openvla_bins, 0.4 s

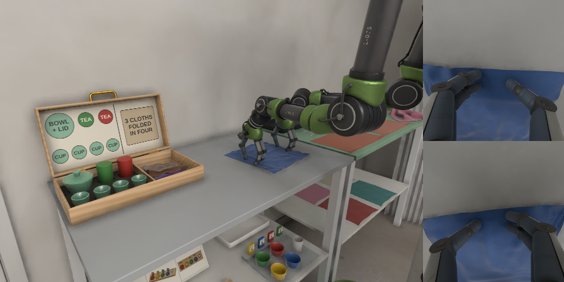R 328 23 1226, 2 95 32, 65 24 -73, 43, tips 0 -31 145, 12 29 147, -12 30 147. L 163 71 1090, 1 95 32, -66 -23 72, 43, tips 0 31 146, 12 -29 147, -12 -29 147. Base. Camera 1290, -1 -95 -32

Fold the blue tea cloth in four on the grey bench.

129 130 129 128 128 128 88 128 128 128 128 128 128 128 128 128 128 131 129 128 128 128 87 128 128 128 128 128 128 128 128 128 128 128 128
